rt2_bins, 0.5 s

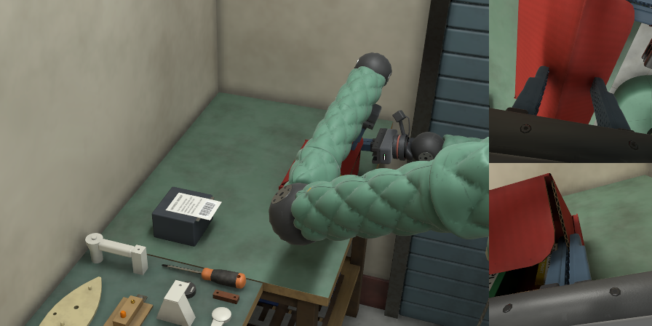R 667 -436 896, 96 23 -13, 23 -97 -1, 2. L 645 -348 960, 26 7 -96, -93 -24 -27, 51. Camera -7 1067 1902, 47 -69 -55, -83 -56 0

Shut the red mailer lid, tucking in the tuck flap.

0 128 128 128 128 128 128 255 119 125 148 128 128 128 137
